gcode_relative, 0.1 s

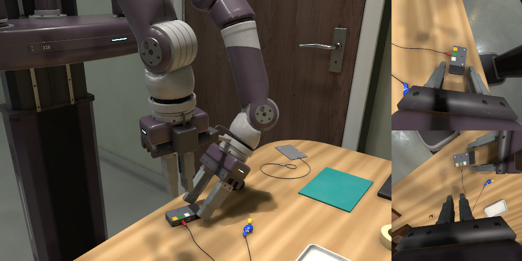R 490 -46 133, 0 6 -100, 26 96 6, 16. L 432 51 22, -17 -62 -77, -96 26 0, 52. Camera 875 -372 433, -67 64 -38, 69 73 0

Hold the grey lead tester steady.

T2 G91 G1 X0.9 Y1.9 Z11.5
